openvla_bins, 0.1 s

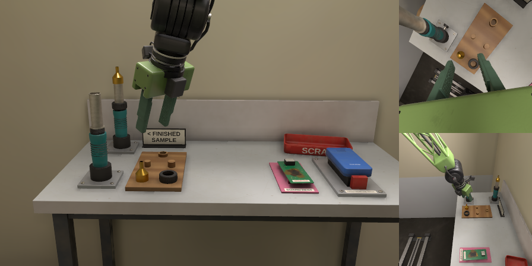R -97 -15 759, -26 82 52, 68 -23 70, 50. Camera 340, 0 -95 -30

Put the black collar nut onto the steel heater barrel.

133 137 130 122 121 118 124
